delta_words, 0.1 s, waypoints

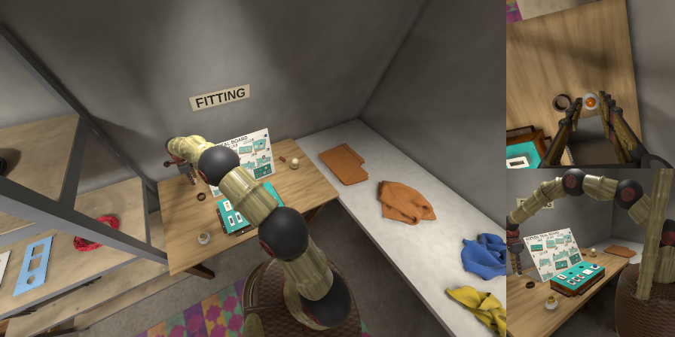R -350 828 534, -1 100 1, -25 -1 97, 35. Base. Camera 913, 0 80 60, 100 0 0

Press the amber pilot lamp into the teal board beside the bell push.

R right 15 up 20 near 42 ccw 8 tipright 1 close 11 B500501500
